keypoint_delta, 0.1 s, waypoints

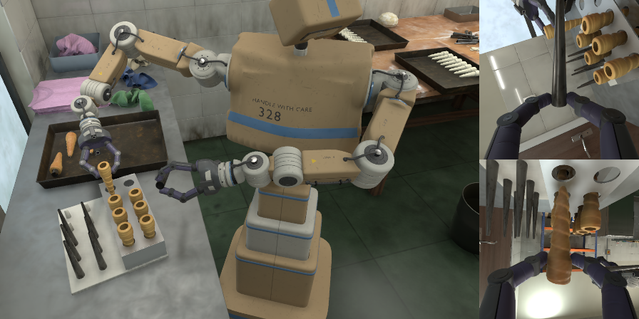R -379 675 773, 42 35 -84, 89 0 45, 26, tips 0 -21 146, 0 21 146. L -186 610 651, -97 22 3, 21 94 -27, 15, tips 0 16 146, 0 -16 146. Base. Camera 863, 0 63 77, 100 0 0

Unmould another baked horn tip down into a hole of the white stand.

R501525500511500507487500495t500505498i500494498 L502518509492471510500499488t500493498i500509497 B500500500
